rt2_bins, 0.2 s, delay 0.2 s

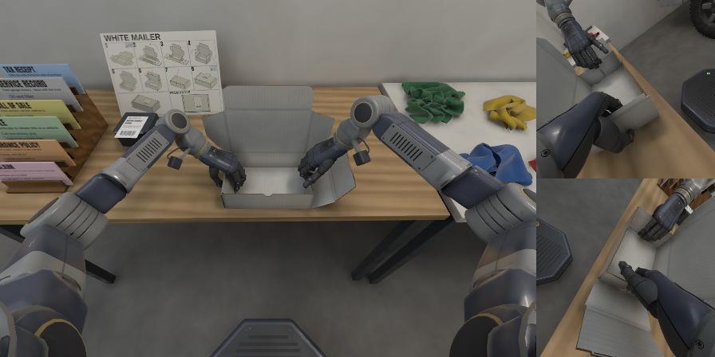R 527 -167 845, -3 -25 -97, 14 96 -25, 0, tips 65 96 80, 23 80 105, 5 84 111, -13 79 106, -32 69 91. L 530 121 801, -13 -3 -99, 5 100 -4, 21, tips 16 -34 122, 21 -69 125, 4 -70 125, -12 -69 121, -28 -67 110. Base. Head 0 52. Camera 108 -1 1376, 62 0 -78, 0 -100 0

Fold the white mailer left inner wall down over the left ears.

0 128 128 132 129 127 124 255 128 128 128 128 128 128 128 128 128 128 128 128 128 128 128 127 129 128 128 128 128 248 128 126 127 128 130 128 128 129 128 128 129 128 128 128 128 128 128 128 128 128
